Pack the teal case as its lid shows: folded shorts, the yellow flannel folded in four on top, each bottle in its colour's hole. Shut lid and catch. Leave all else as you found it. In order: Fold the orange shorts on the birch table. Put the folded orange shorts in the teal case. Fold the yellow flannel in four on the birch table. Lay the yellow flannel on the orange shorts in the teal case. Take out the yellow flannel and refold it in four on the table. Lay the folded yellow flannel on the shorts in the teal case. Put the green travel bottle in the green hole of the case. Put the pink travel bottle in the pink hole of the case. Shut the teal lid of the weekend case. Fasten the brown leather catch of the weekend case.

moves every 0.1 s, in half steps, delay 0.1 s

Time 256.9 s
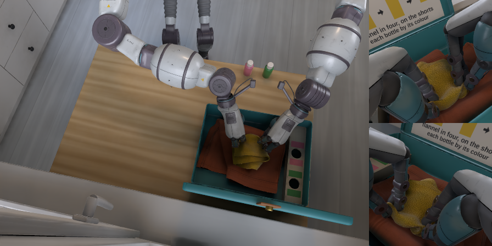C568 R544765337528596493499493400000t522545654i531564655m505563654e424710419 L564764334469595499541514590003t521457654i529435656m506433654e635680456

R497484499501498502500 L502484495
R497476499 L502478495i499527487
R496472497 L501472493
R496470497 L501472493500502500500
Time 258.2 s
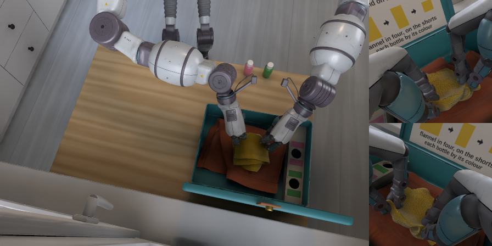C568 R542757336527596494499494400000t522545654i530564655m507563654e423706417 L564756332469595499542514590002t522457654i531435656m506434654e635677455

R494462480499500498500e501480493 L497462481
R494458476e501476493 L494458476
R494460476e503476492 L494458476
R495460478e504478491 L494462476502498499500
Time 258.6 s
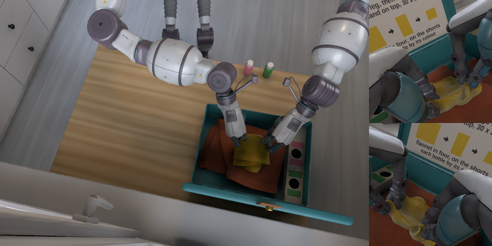C568 R542749333528596493499493400000t522545654i530564655m507563654e423702416 L563749328469595499542514590002t522457654i531435656m506434654e634674453

R494460476500502500500e504476491 L495460473
R493460474 L494462471500500500500
R493462470 L494462471e483484480
R493464470 L496464471
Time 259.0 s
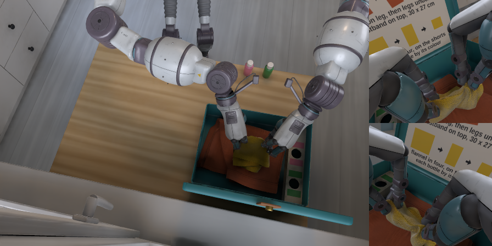C568 R541743328528596493499493400000t522545654i530564655m507563654e424697414 L562742324470595500541513590002t522457654i531435656m506434654e631671450

R492464471 L495462469
R493462472 L493466470
R493460472 L494462471
R493460474 L496458475
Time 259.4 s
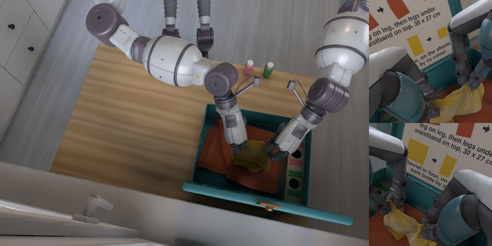C568 R539734321528596493499494400000t522545654i530564655m507563654e426692413 L561734317469595500541513590002t522457654i531435656m506434654e627669445

R495462478 L497458477
R496466484e504474494 L500466482
R496474488 L498476487e490486489
R496488493 L499488494e495488496
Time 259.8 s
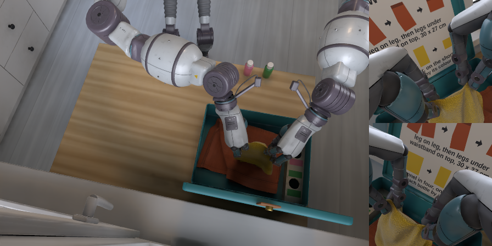C568 R538726317528596493499493400000t522545654i530564655m507563654e428688412 L560726312469595500541513590002t522457654i531435656m506434654e624666442

hold
hold
hold
hold
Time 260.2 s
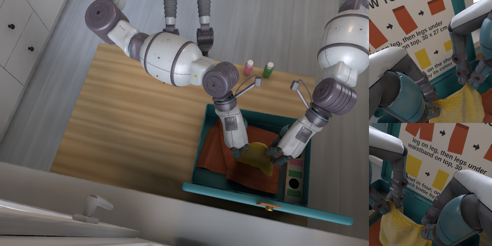C568 R538725316528596493499493400000t522545654i530564655m507563654e428686411 L560724311469595500541514590002t522457654i531435656m506434654e623665441

hold
hold
hold
hold
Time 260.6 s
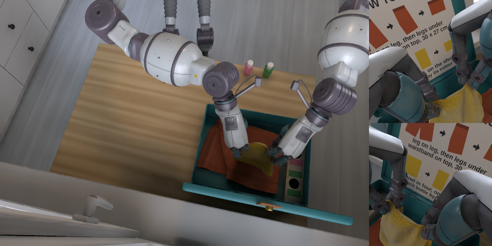C568 R538725316528596493498493400000t522545654i530564655m507563654e428686411 L560724311469595500541514590002t522457654i531435656m506434654e623665441

hold
hold
hold
hold
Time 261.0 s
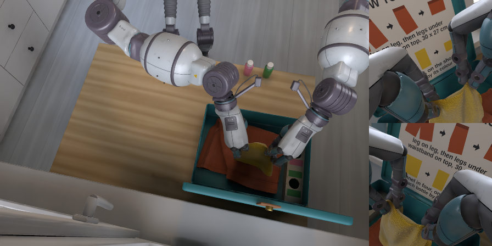C568 R538725316528596493498493400000t522545654i530564655m507563654e428686411 L560724311469595500541514590002t522457654i531435656m506434654e623665442

hold
hold
hold
hold
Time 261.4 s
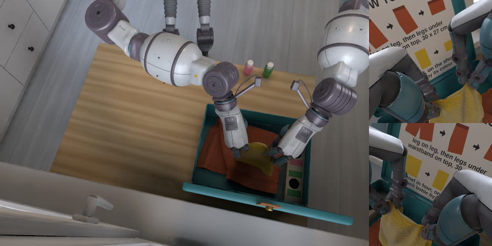C568 R538725316528596493498493400000t522545654i530564655m507563654e428686411 L560724311469595500541514590002t522457654i531435656m506434654e623665442

hold
hold
hold
hold
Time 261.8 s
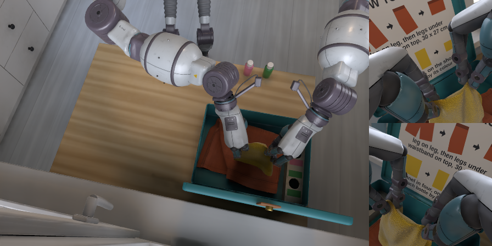C568 R538725316528596493498493400000t522545654i530564655m507563654e428686411 L560724311469595500541514590002t522457654i531435656m506434654e623665442

R498498492 L498500492
R496500484 L496500484
R495500473 L495502473
R494504467 L494502467
R494504462 L491504464
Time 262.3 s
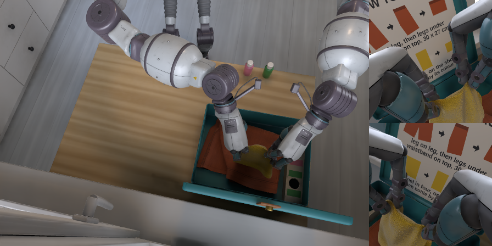C568 R538725313528596493499493400000t522545654i530564655m507563654e429686411 L559724308469595500541514590002t522457654i531435656m506434654e621666439

R493508465497500499500 L493506465
R493508465 L493510465
R492514466 L494514467
R495518469 L493518470
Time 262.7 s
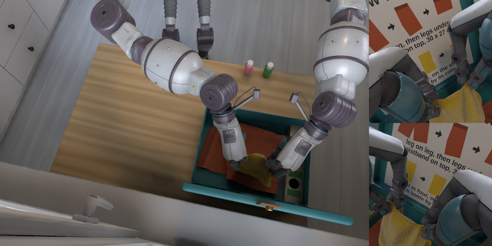C568 R536726306528596493499493400000t522545654i530564655m507563654e433686411 L558726301469595500541513590002t522457654i531435656m506434654e613668433

R496526475 L493524474
R497530481 L495530482e476512488
R496532488 L499534489e484512490
R500534500e501510502 L501532497
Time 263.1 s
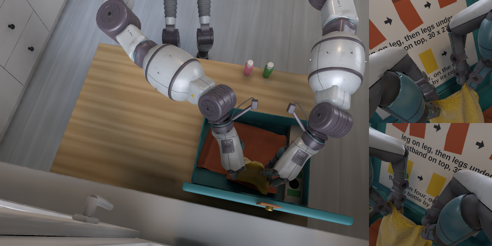C568 R535731300528596493499493400000t522545654i530564655m507563654e437687411 L556731296469595500542513590002t522457654i531435656m506434654e606672429

R502536508 L502534508
R504522521 L506522520
R507514530 L507516532
R508504537 L508506537
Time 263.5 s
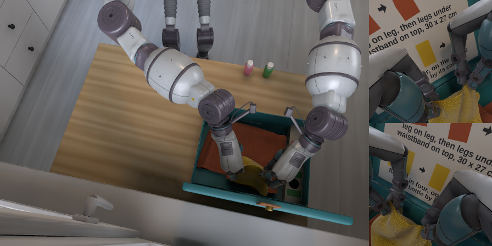C568 R536737301528596492499493400000t522545654i530564655m507563654e436690412 L557737297469595500541513590002t522457654i531435656m506434654e607674430

R508502537 L508500537
R508504537 L508502537
R507506535 L508504537
R507508535 L508510537
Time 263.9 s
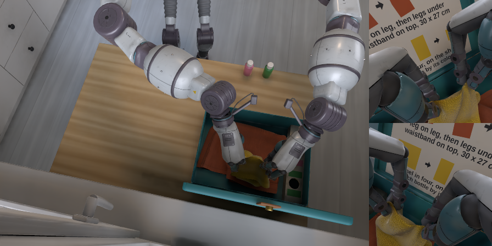C568 R537738309528596492498492400000t522545654i530564655m507563654e432693413 L558738304470595499541514590002t522457654i531435656m506434654e616673436

R507510535e483506502 L507512535e532494526
R507514535 L506514533e527494522
R507518530 L507516530
R507522530 L507522530
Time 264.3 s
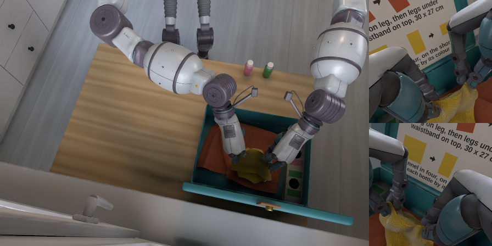C568 R539740316528596492498492400000t522545654i530564655m507563654e428695413 L560740311470595499541514590002t522457654i531435656m506434654e622672441

R507524528 L507522528
R507526528 L506524529
R507524526 L506526529
R505524527 L505526527
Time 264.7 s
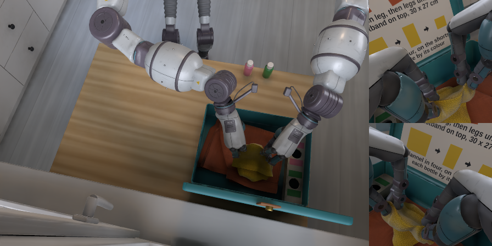C568 R540744321528596492498492400000t522545654i530564655m507563654e426699415 L561744317470595499541514590002t522457654i531435656m506434654e627674445

R505526527e491508505 L506524524
R505528527e494510505 L506526524
R505526522 L506528524
R506530524 L505530527
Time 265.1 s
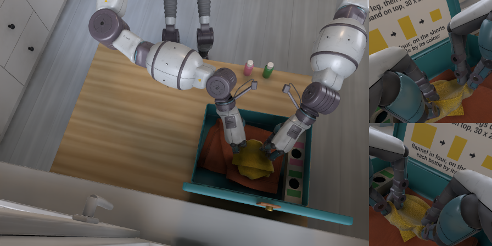C568 R541750327528596492498492400000t522545654i530564655m507563654e425701416 L562749323470595499541514590002t522457654i531435656m506434654e630675449

R505530522 L506528524
R505530522 L506528524
R506528524 L503530523e510504511
R506530524 L505530522
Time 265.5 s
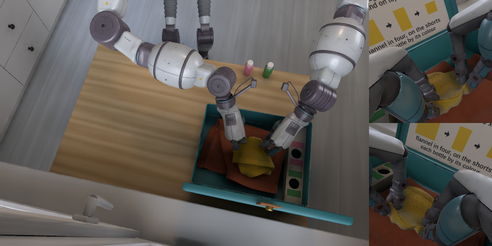C568 R542756332528596492498492400000t522545654i530564655m507563654e424705417 L563755328470595500541514590002t522457654i531435656m506434654e632677452

R505530522 L505526522
R503522519e497506504 L506522520
R503516514 L503518514
hold
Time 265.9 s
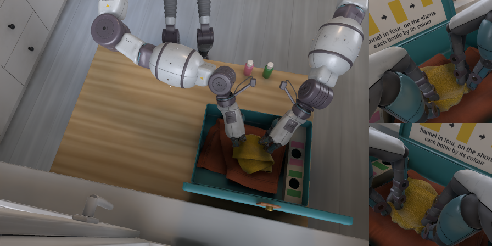C568 R543762337528596492499492400000t522545654i530564655m507563654e423709419 L564761332470595500541514590002t522457654i531435656m506434654e635678455

L499504503500500500500
R500500500
hold
hold
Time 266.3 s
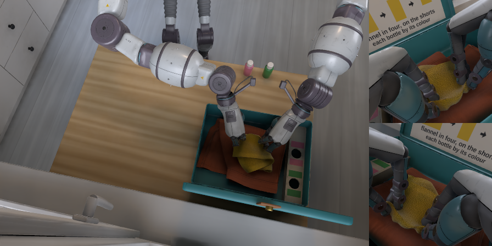C568 R543762337528596492499492400000t522545654i530564655m507563654e423709419 L564762333469595499541514590002t522457654i531435656m506434654e635679456

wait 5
Lt504462484i498527488
Rt503528488i499485493m500495496 Lt503472489i498517492m500504497
Rt501505496i499504498m499510499 Lt501493497i499497498m500491500
Rt499487499i499519500m499522501 Lt500511499i501482499m500481500
Rt499483500i498521499m500518500 Lt500515500i501480500m500481501
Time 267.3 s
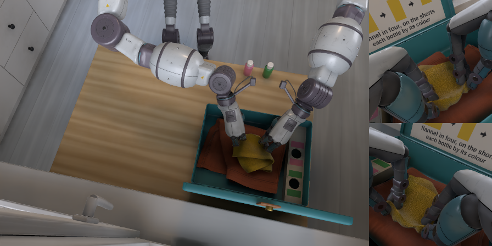C568 R543762338528596492499492400000t522546653i531566655m506565654e423709419 L564762333469595499541514590004t521456653i529432656m506431654e635679456

Rt499480501i499521499m500518500 Lt500518500i501481499m500484500
Rt500491501i500509500m500507500 Lt500509500i500492499m500494500
Rt500498500i500502500 Lt500502500i500499499m500499500
hold
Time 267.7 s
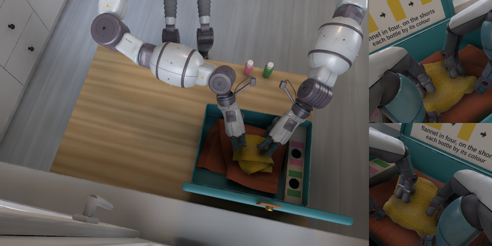C568 R543762338528596492499492400040t521528653i529588654m506587654e423709419 L564762333469595499541514590040t521472653i530412654m506412654e635679456

Rm500499500 Lm500501500
Rt500501500 Lt500499500m500501500
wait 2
R498488501 L502488499
R496472500501498502500 L504474500
R494452501 L508454498
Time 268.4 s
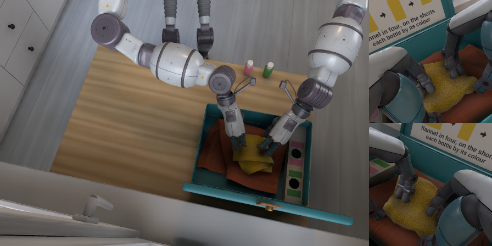C568 R543762338528596492499492400037t521529653i529587654m506586654e423709419 L564761333469595499541514590037t521471653i530413654m506413654e635678456

R490442503502498504500 L511442499499502498500
R487438505504496507500e490456485 L517436498500506491500e506464504
R480438506505494513500 L521440501500510487500t500501500m500499500e504458500
R478438505504494516500 L524440503501512484500
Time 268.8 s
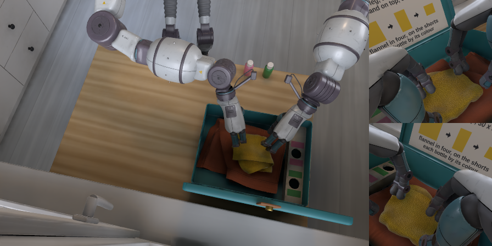C568 R541751338525597494501494400037t521529653i529587654m506586654e421703417 L567751333472596500543513589037t521471653i530413654m506414654e637674457

R474442507504494516500 L529446508500512482500i500499500m500498500
R469446509504492516500 L531446511499512480500t500501500
R464448514505490518500 L531452518499512480500t500502500i500497500m500498500
R459456517506490520500e478452493 L531456525499512480500
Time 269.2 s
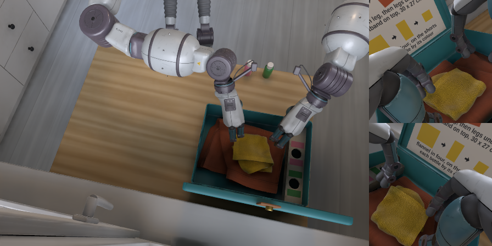C568 R536741339516599496505496400037t521529653i529587654m506586654e419694414 L572741334482598501550509586039t521472653i530413654m506412654e638666458

R456462516503490519500e477456494 L531462529499510480500t500502500m500498500
R463474515502490517500e476466497 L524472528498508483500m500499500
R471486513504494512500 L517486525500506487500
R482490505 L509492513
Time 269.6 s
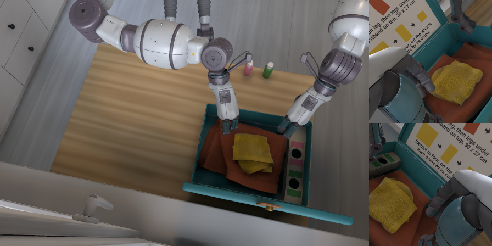C568 R526732343502600499513499401037t521529653i529587654m506586654e414686413 L580732340497600500558502581043t521474653i530410654m506410654e641661463

R494496501501498502500
hold
hold
R507506487504504500500i500499500
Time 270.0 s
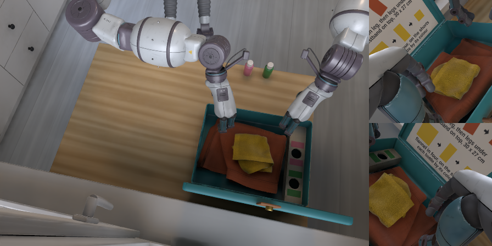C568 R524731344500600500515500401037t521529653i529587654m506586654e412684413 L581731341500600500559500580043t521474653i530410654m506410654e642660464

R512512476509510500500t500501500m500499500
R520522460514514502500t500502500
R524528450519518502500t501507499i500497500m500498500
R525534444521520501500t500502500i500498500
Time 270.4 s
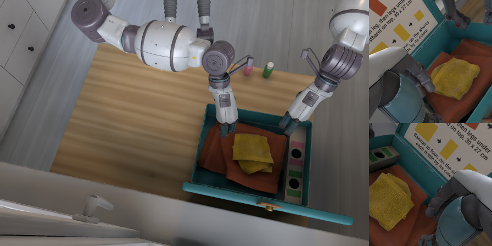C568 R526732341500600504511504401036t521530653i529586654m506586654e419685412 L581731341500600500559500580043t521474653i530410654m506410654e642660464

R524536447521520501500t500504499i500497499e587496494
R521538449518520500500t500499500i500499500m500499500e589498497
R518538448518520500500t500502500i500498500e593496502
R516542449515516499500t500506499i500496499m500498499e593492502
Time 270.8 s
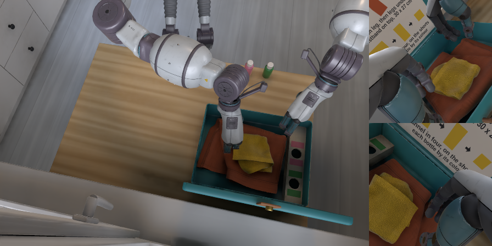C568 R531739331501598520498520402029t522534653i529583654m506584654e437685411 L581731341500600500559500580043t521474653i530410654m506410654e642660464

R516544449513514500500t500500501i500499500m500498500e596482507
R514542452511512499500t500501500i500499500m500499500e598484511
R512540458510512497500t500496501i500503501m500501501e608490517
R508550471508510498500i500501500m500500501e600500523
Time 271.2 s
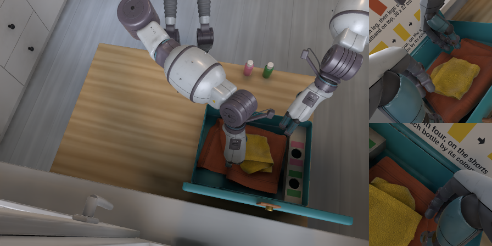C568 R535748320504594533486533407026t522536653i529581654m506582654e457682412 L581731341500600500559500580043t521474653i530410654m506410654e642660464

R505558484506508499500t500498500i500500501m500499500e595506528
R503556492e573510523
R502544495e548510518
R500526496
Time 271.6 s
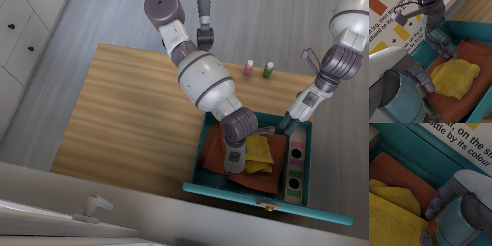C568 R536759317508592538481539410028t522534653i529582655m506582654e477682418 L581731341500600500559500580043t521474653i530410654m506410654e642660464

hold
hold
hold
R501500502i501498499
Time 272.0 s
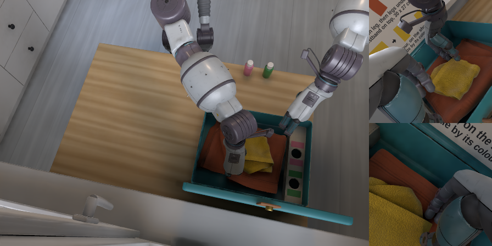C568 R536762316507593537481538409028t522534653i529582655m506582654e480683419 L581731341500600500559500580043t521474653i530410654m506410654e642660464

R503500505t500503500i501496499m500496500
R503500505t500504500m500495500
R504500507i500496500
R504500507t500504500i500497500m500496500
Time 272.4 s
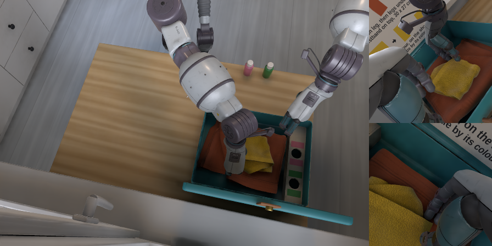C568 R537762317507593537481538409023t522536653i530579654m506579654e477684418 L581731341500600500559500580043t521474653i530410654m506410654e642660464

R503500505i500496500m500496500
R503498505t500503500i500496500m500496500
R503498505t500503500i500496500m500496500
R504498507t499504500i500496500m500497500
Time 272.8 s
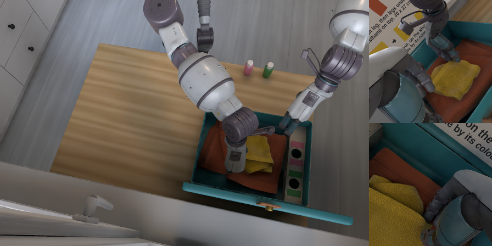C568 R537762318507593537481538409014t522540653i530574654m506574654e474685417 L581731341500600500559500580043t521474653i530410654m506410654e642660464

R504498507i500496500m500496500
R503500505t500504500i500496500m500495500
R503500505t500504500i500495500m500495500
Rt500504500i500495500m500495500
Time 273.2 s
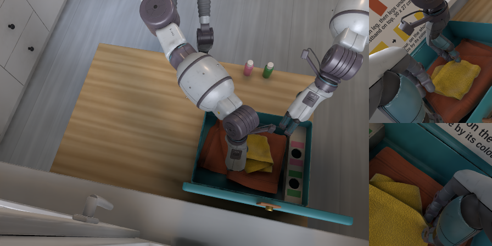C568 R538762319507593537481538409006t521544653i530570655m506569654e471686417 L581731341500600500559500580043t521474653i530410654m506410654e642660464

Rt500504500i500495500m500495500
Rt500504500i500494500m500495500
Rt500506500i500493499m500495500
Rt500507500
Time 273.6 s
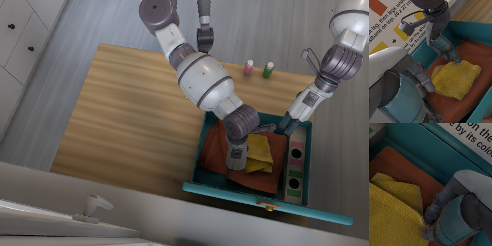C568 R538762320507593537481538409000t521546654i530567656m506564655e471686416 L581731341500600500559500580043t521474653i530410654m506410654e642660464

Rt501511497i499491497m500497499
Rt502526491i498481493m501492496
Rt504537483i497473488m501489494
Rt505539482i497472487m501490494
